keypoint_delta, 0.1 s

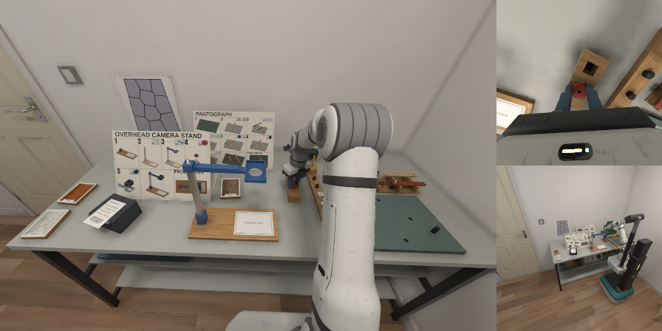R 201 577 597, 0 100 1, 89 -1 46, 27. Base. Head 2 38. Camera 632, 0 62 79, 100 0 0

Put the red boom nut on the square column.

R500489500524500513476501488 E500500
